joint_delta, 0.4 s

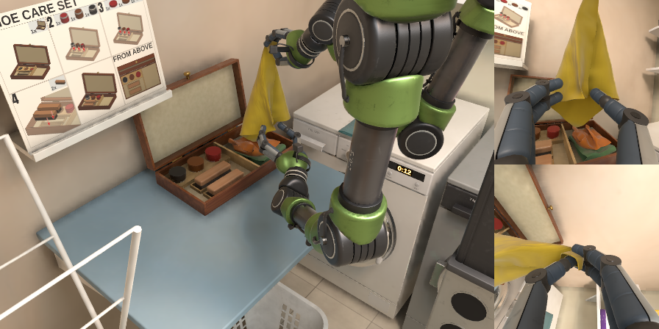R joints -30 6 138 -25 -112 35, 543 -117 1347, 93 -29 -22, 18 -17 97, 0, tips 0 -3 143, 12 1 147, -12 1 146. L joints -33 -4 70 143 -51 -70, 508 -84 1120, 86 -32 40, -34 -94 0, 40, tips 0 29 145, 12 -28 147, -12 -28 147. Torso joints 839. Base. Camera -179 808 1815, 53 -61 -59, -75 -66 -1

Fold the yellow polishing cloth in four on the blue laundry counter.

R499500500499500501500t500525483i500475484m500478486 L513550415512417447499t500500500i500501500m500501500 B500500500
